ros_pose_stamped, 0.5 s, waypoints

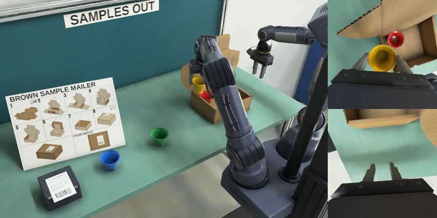R 441 -253 142, 0 0 -100, 100 -1 0, 40. L 475 108 190, 23 -10 -97, -43 -90 0, 77. Base. Camera -478 917 923, 68 -44 -59, -53 -85 2
right_pose: {position: {x: 0.4408, y: -0.2532, z: 0.1419}, orientation: {x: 0.711, y: 0.704, z: -0.001, w: 0.000}}
right_gripper: {position: 0.0401}
left_pose: {position: {x: 0.4754, y: 0.1084, z: 0.1902}, orientation: {x: 0.968, y: -0.217, z: 0.125, w: 0.026}}
left_gripper: {position: 0.0769}
base: {forward: 0.0000, left: 0.0000, turn_left: 0.000}

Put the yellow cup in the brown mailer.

right_pose: {position: {x: 0.4407, y: -0.2540, z: 0.1418}, orientation: {x: 0.711, y: 0.704, z: -0.001, w: 0.000}}
left_pose: {position: {x: 0.4990, y: -0.0585, z: 0.1626}, orientation: {x: 0.967, y: -0.217, z: 0.127, w: 0.028}}
left_gripper: {position: 0.0721}
